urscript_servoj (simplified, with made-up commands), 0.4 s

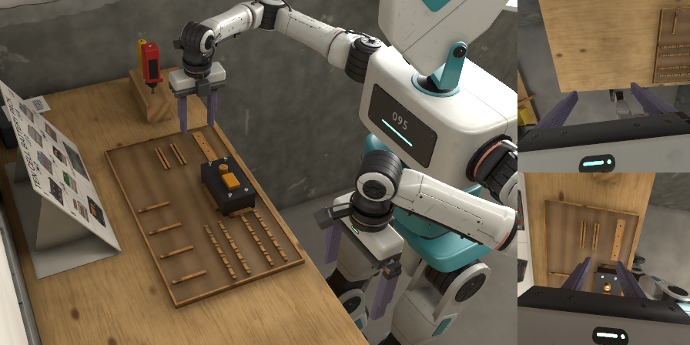R joints 96 74 -84 103 -88 102 123, 422 -416 145, 0 -4 -100, -100 7 -1, 62. L joints 123 49 -100 97 -67 102 -131, 441 251 261, 0 0 -100, 0 -100 0, 128. Torso joints 369. Base. Camera 975 753 1154, -40 -62 -67, -86 50 5
right: servoj([1.6698, 1.2856, -1.4657, 1.7934, -1.5370, 1.7780, 2.1539])
right: rq_move(131)
left: servoj([2.1437, 0.8474, -1.7446, 1.6991, -1.1623, 1.7786, -2.2790])
left: rq_move(0)
set_torso([0.369])
set_base([0.000, 0.000, 0.0000])

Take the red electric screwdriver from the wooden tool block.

right: servoj([1.8107, 1.3175, -1.4875, 1.5389, -1.6323, 1.9103, 1.8559])
left: servoj([2.1448, 0.8465, -1.7441, 1.6976, -1.1614, 1.7803, -2.2792])
set_base([0.000, 0.000, -0.0001])
